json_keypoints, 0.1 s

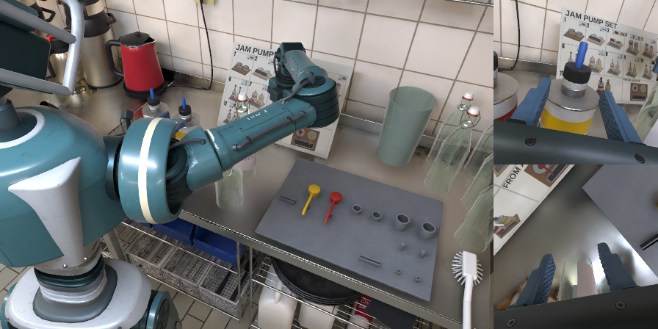R 508 -437 168, -1 5 -100, -79 -61 -2, 53. L 496 -107 159, 80 -60 0, -60 -80 0, 60. Base. Camera -400 -401 819, 73 6 -68, 7 -100 0
{"right": {"points": [509.6, -443.6, 287.7, 537.0, -415.2, 168.6, 479.0, -459.8, 167.1]}, "left": {"points": [400.2, -35.0, 158.6, 472.5, -138.8, 158.5, 520.2, -74.7, 158.7]}, "base": [0.0, 0.0, 0.000]}

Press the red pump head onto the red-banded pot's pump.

{"right": {"points": [480.8, -470.5, 274.2, 506.1, -438.7, 155.6, 453.6, -489.5, 153.2]}, "left": {"points": [393.1, -28.6, 161.0, 465.4, -132.3, 161.2, 513.2, -68.2, 161.3]}}
